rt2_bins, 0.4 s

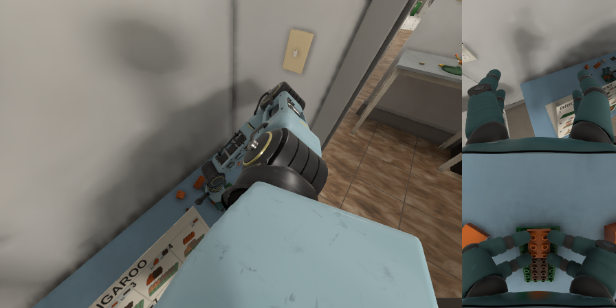R 266 -346 6, 1 0 -100, 92 -39 1, 20, tips 19 -18 107, 19 18 108, -19 18 108, -19 -18 107. L 421 239 438, 63 -52 -58, -63 -78 1, 112, tips 19 66 131, 19 -66 131, -19 -66 131, -19 66 131. Base. Head -67 50. Camera 80 -69 714, 26 -59 -76, -92 -39 0

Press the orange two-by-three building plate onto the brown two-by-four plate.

0 128 128 126 128 128 128 243 128 128 128 128 128 128 128 128 128 128 128 128 127 128 128 128 128 128 0 128 128 128 128 128 128 128 128 128 128 128 128 128 128 128 128 128
